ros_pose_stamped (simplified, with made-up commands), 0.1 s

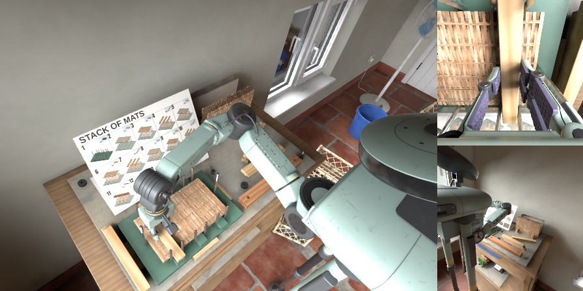R 507 351 86, 0 0 -100, -2 100 0, 29. Base. Camera 189 498 891, 44 -49 -76, -66 -75 11
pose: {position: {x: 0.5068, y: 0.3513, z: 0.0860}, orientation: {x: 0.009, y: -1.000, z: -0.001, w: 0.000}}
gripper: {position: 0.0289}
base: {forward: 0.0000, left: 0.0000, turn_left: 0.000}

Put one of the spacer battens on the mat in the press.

pose: {position: {x: 0.5068, y: 0.3513, z: 0.0810}, orientation: {x: 0.010, y: -1.000, z: -0.001, w: 0.000}}
gripper: {position: 0.0001}
base: {forward: 0.0000, left: -0.0001, turn_left: 0.000}
